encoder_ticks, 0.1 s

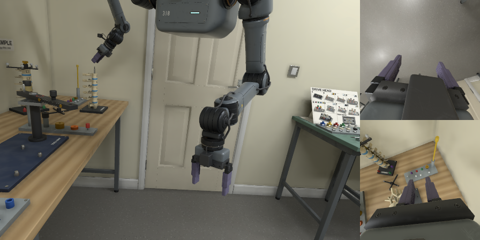R joints 1 115 -128 109 60 -23 -42, -57 -743 1125, 30 -59 -75, -89 -45 1, 30. L joints -26 7 0 106 -1 -80 1, 273 301 841, 0 11 -99, -5 -99 -11, 94. Torso joints 615. Base. Camera 821 511 1213, -81 -51 -29, -56 82 11
2061,3354,588,3283,2732,1787,1570,30,1754,2125,2054,3254,2033,1136,2057,94,615,0,0,2048

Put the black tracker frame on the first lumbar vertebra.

2070,3342,605,3190,2663,1787,1682,30,1754,2125,2053,3256,2034,1135,2057,94,615,0,0,2048
